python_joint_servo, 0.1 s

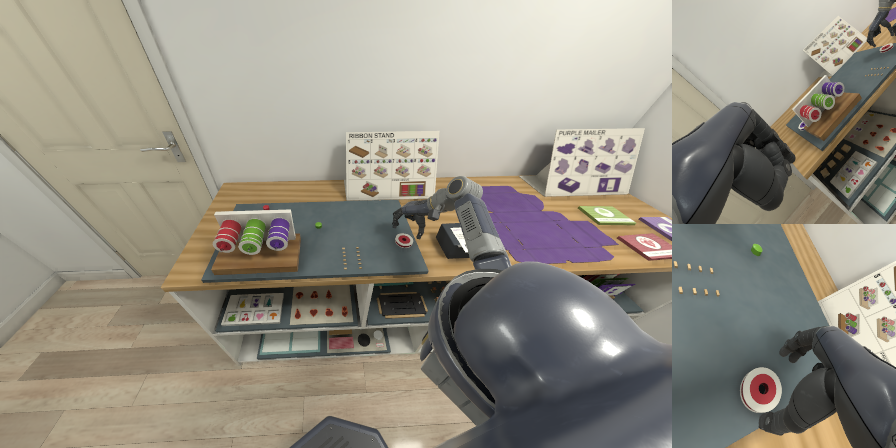R joints 82 57 -52 63 71 -79 -50, 449 -569 81, 0 0 -100, 97 25 0, 75, tips 15 2 125, 24 92 126, 6 92 125, -10 40 66, -21 39 59. L joints 69 66 -28 87 104 -103 -38, 438 343 348, 24 -35 -91, -52 74 -42, 0, tips 21 -44 80, 18 -47 124, 6 -44 74, -10 -40 66, -22 -39 60. Torso joints 584. Base. Head -33 42. Camera 103 -45 632, 62 -40 -67, -54 -84 0
right.servo_j([1.428, 0.991, -0.902, 1.103, 1.234, -1.372, -0.880])
right.gripper.move(0.075)
right.move_thumb(0.015, 0.002, 0.125)
right.move_index(0.024, 0.092, 0.126)
right.move_middle(0.006, 0.092, 0.125)
right.move_ring(-0.010, 0.040, 0.066)
right.move_little(-0.021, 0.039, 0.059)
left.servo_j([1.198, 1.148, -0.492, 1.516, 1.823, -1.793, -0.666])
left.gripper.move(0.000)
left.move_thumb(0.021, -0.044, 0.080)
left.move_index(0.018, -0.047, 0.124)
left.move_middle(0.006, -0.044, 0.074)
left.move_ring(-0.010, -0.040, 0.066)
left.move_little(-0.022, -0.039, 0.060)
torso.move(0.584)
base.move(0.000, 0.000, 0.000)
head.move(-0.571, 0.738)

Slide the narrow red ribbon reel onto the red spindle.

right.servo_j([1.431, 0.947, -0.933, 1.064, 1.231, -1.304, -0.935])
right.gripper.move(0.071)
right.move_thumb(0.015, 0.004, 0.125)
right.move_index(0.024, 0.088, 0.125)
right.move_middle(0.006, 0.088, 0.125)
left.servo_j([1.199, 1.146, -0.493, 1.517, 1.823, -1.793, -0.667])
left.move_thumb(0.021, -0.044, 0.081)
left.move_index(0.017, -0.048, 0.124)
left.move_middle(0.006, -0.043, 0.074)
